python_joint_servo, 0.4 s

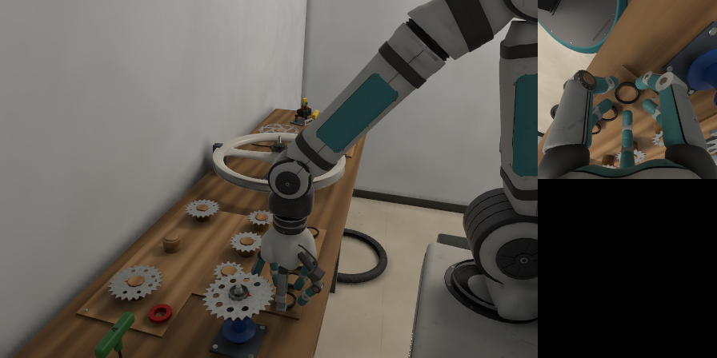R joints -9 3 139 0 38 15, 396 53 29, 1 0 -100, 99 -11 1, 52, tips 0 -34 146, 32 -10 147, 20 27 147, -20 27 147, -32 -11 147. Torso joints 565. Camera 200 604 553, 35 -83 -44, -91 -40 2
arm.servo_j([-0.154, 0.058, 2.422, -0.004, 0.655, 0.264])
arm.gripper.move(0.052)
arm.move_thumb(0.000, -0.034, 0.146)
arm.move_index(0.032, -0.010, 0.147)
arm.move_middle(0.020, 0.027, 0.147)
arm.move_ring(-0.020, 0.027, 0.147)
arm.move_little(-0.032, -0.011, 0.147)
torso.move(0.565)

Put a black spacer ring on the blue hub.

arm.servo_j([-0.152, 0.096, 2.422, 0.002, 0.624, 0.256])
arm.move_thumb(0.000, -0.034, 0.147)
